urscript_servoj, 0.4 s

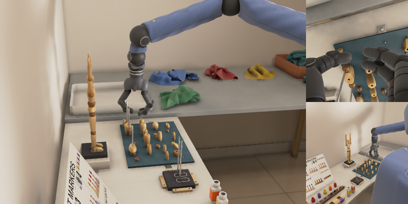R joints 108 34 -123 81 -68 19 -53, 903 -312 63, 1 3 -100, -99 -15 -1, 21, tips 0 -22 158, 15 21 160, -15 21 160. Torso joints 565. Camera 471 1027 709, 24 -89 -39, -97 -26 2
servoj([1.8810, 0.5978, -2.1451, 1.4070, -1.1911, 0.3232, -0.9167])
rq_move(220)
set_thumb([0.000, -0.022, 0.158])
set_index([0.015, 0.021, 0.160])
set_middle([-0.015, 0.021, 0.160])
set_torso([0.565])

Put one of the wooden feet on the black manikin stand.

servoj([1.9404, 0.7364, -2.1837, 1.6715, -1.1727, 0.2332, -0.9320])
